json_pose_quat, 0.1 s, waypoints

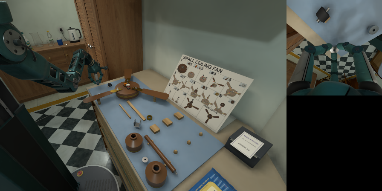R 132 543 55, 0 0 -100, -64 -76 0, 18, tips 0 -16 151, 15 9 152, -16 9 152. Base. Camera 441 -378 566, 3 81 -58, 100 -6 -2
{"arm": {"position": [0.132, 0.543, 0.055], "rotation": [0.000, 0.939, -0.343, -0.001], "gripper": 0.018, "thumb": [0.000, -0.016, 0.151], "index": [0.015, 0.009, 0.152], "middle": [-0.016, 0.009, 0.152]}, "base": [0.000, 0.000, 0.000]}

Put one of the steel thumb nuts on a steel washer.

{"arm": {"position": [0.132, 0.543, 0.054], "rotation": [0.000, 0.938, -0.347, -0.002], "gripper": 0.004, "thumb": [0.000, -0.001, 0.144], "index": [-0.004, -0.002, 0.140], "middle": [0.004, -0.003, 0.140]}}
